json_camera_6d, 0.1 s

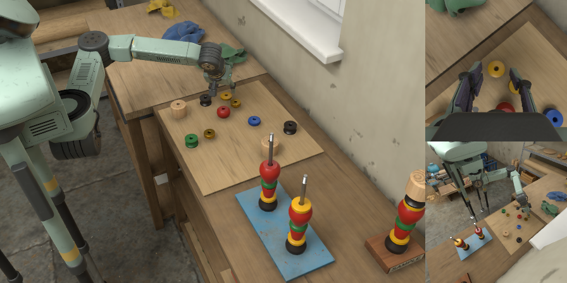R 43 -195 1508, 21 28 94, 95 17 -26, 56. Base. Camera 953, -6 -73 -68
{"arm": {"position": [0.043, -0.195, 1.508], "rotation": [0.228, -0.946, 0.229, 0.952, 0.167, -0.257], "gripper": 0.056}, "base": [0.000, 0.000, 0.000]}

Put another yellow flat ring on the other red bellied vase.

{"arm": {"position": [0.049, -0.188, 1.532], "rotation": [0.227, -0.947, 0.228, 0.952, 0.166, -0.258], "gripper": 0.056}, "base": [0.000, 0.000, 0.000]}
